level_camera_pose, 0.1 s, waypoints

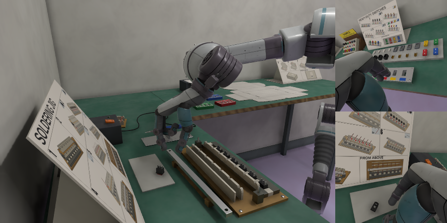R 3 293 566, -7 98 -18, -93 0 37, 11, tips 21 36 153, 23 80 155, 9 54 92. L 443 140 330, 0 100 0, 52 0 85, 119, tips 22 14 152, 30 -130 154, 6 -130 154. Camera 1174, -1 32 95, 100 3 0
R501573392493598482407500537011t500500500i500500500m500500500 L611535333500600500552500585119t500500500i500500500m500500500

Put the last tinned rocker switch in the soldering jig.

R499576390492599485413500550011i500500499
